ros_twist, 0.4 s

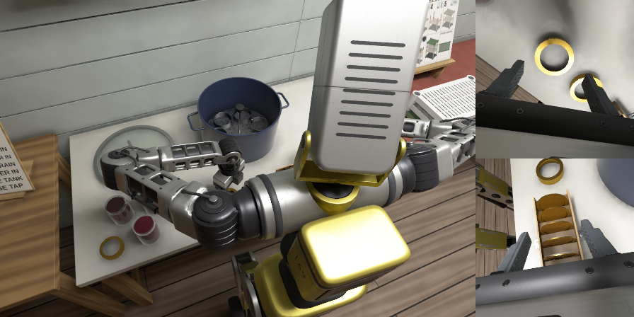R 322 -180 103, -5 71 -70, 100 8 1, 76. L 301 131 83, 0 0 -100, 63 -78 0, 88. Base. Camera -171 253 931, 56 -18 -81, -28 -96 2

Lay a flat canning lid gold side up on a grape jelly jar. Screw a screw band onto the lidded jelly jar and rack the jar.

right_twist: {linear: {x: -0.004, y: 0.016, z: -0.020}, angular: {x: -0.02, y: 0.02, z: 0.02}}
right_gripper: {position: 0.076}
left_twist: {linear: {x: 0.001, y: 0.000, z: -0.034}, angular: {x: 0.00, y: 0.00, z: 0.00}}
left_gripper: {position: 0.088}
cmd_vel: {linear: {x: 0.000, y: 0.000}, angular: {z: 0.000}}
